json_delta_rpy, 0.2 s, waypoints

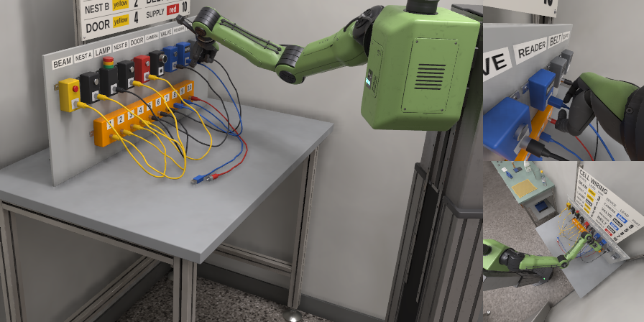R 494 -675 202, 30 -22 -93, -45 -89 6, 8, tips 18 31 107, 18 63 108, 6 43 70, -10 41 64. Base. Camera 529 1170 676, -10 -91 -40, -99 8 6

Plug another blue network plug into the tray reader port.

{"arm": {"position": {"x": -1.3, "y": -0.1, "z": 0.0}, "rotation": {"roll": 0.1, "pitch": 0.0, "yaw": 0.1}, "grip": 0.11, "thumb": {"thumb_x": 0.0, "thumb_y": -1.0, "thumb_z": 0.0}, "index": {"index_x": 0.0, "index_y": 2.0, "index_z": 0.0}, "middle": {"middle_x": 0.0, "middle_y": 0.0, "middle_z": 4.0}, "ring": {"ring_x": 0.0, "ring_y": -0.5, "ring_z": 2.6}}}
